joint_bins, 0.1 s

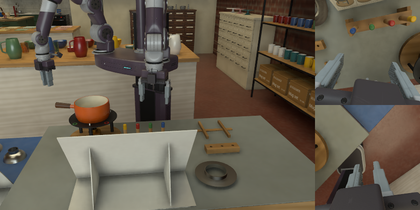R joints 13 18 30 107 0 25 -19, 387 -267 238, -1 0 -100, 10 -99 0, 25. L joints 34 6 37 109 1 29 -15, 315 357 264, -1 -1 -100, 34 -94 1, 94. Torso joints 817. Base. Camera 1108 936 645, -75 -54 -38, -58 82 -1

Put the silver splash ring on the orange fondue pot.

128 128 128 128 128 128 128 68 140 139 127 117 128 129 114 255 128 128 128 128
